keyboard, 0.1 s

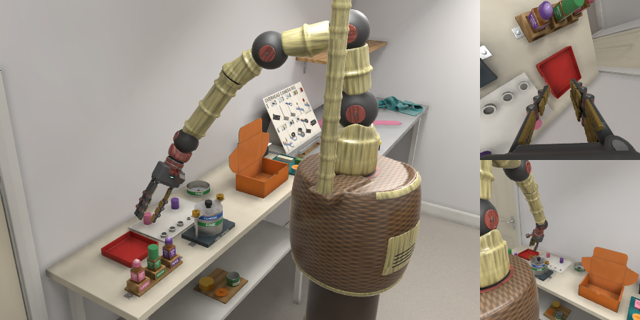R -298 801 1372, -46 83 -31, -70 -56 -44, 46. Base. Camera 913, 1 40 92, 100 -1 0

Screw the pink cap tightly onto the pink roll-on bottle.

> a4 f4 w18 i5 q7 l1
